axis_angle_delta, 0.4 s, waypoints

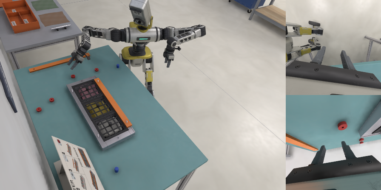R 221 -607 86, 30 -65 -69, 91 41 1, 52. L 329 164 142, 0 0 -100, 100 1 0, 50. Base. Camera 1661 -424 1267, -65 21 -73, 20 98 9

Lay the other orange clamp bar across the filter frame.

right position: -7.3 -4.4 1.3; rotation: 0.91 0.40 -0.11 24.7
left position: 0.0 0.0 0.0
base: 0.0 0.0 0.0
